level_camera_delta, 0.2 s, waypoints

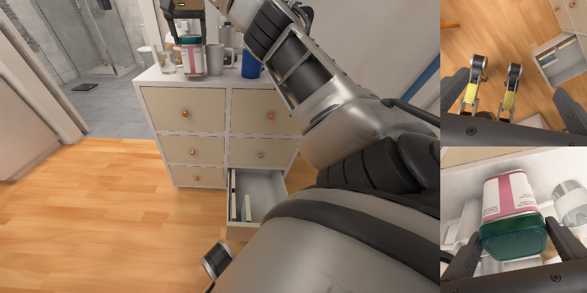R -98 72 599, 1 88 47, -100 0 2, 81. L -195 -12 225, 0 100 0, 74 0 67, 110. Camera 891, 0 68 73, 100 0 0

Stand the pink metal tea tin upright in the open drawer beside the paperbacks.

R491486446501453500485 L500500499
